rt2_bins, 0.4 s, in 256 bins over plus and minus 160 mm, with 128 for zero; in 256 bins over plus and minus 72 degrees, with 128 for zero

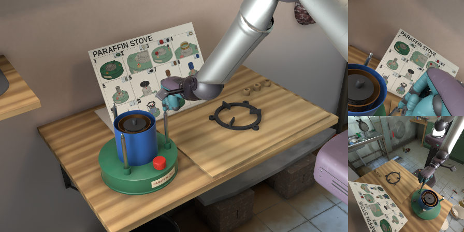R 597 268 207, 35 8 -93, 94 -8 34, 0, tips 21 44 80, 18 46 124, 6 43 74, -10 40 66, -22 39 60. Base. Camera -318 747 868, 73 -40 -56, -51 -86 -4

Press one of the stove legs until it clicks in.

0 126 144 157 128 128 130 255 128 128 128 127 130 129 128 128 128 128 128 128 128 128 128 128 128 128
